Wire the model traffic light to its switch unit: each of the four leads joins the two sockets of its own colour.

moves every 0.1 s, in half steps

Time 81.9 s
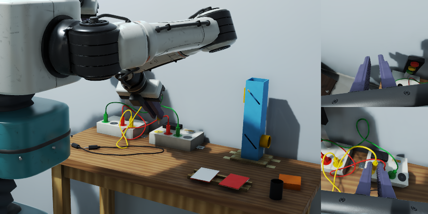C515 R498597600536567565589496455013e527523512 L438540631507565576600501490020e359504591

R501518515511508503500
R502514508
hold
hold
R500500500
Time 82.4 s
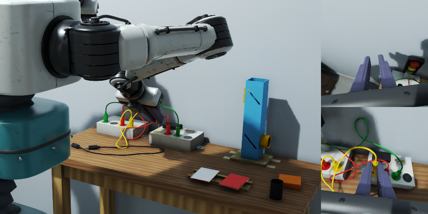C515 R498600602537564567588499452013e526526514 L438540631507565576600501490020e359504591

R502500499502500499500
hold
hold
R500504500
R498508501498502501500
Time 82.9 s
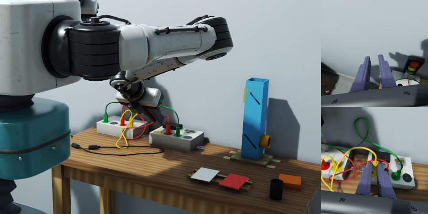C515 R498601602537564567588499452013e526526514 L438540631507565576600501490020e359504591

R498514501
R498518501
R499522498
R501522497
R499524498
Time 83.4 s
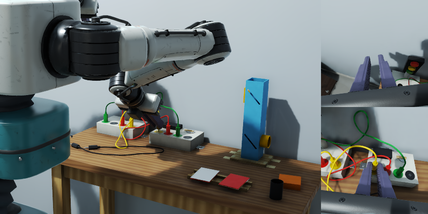C515 R498605602538564567587500451013e525529515 L438540631507564576600501490020e359504591

R500532496
R500532496
R499534494
R499534494
Re496500505
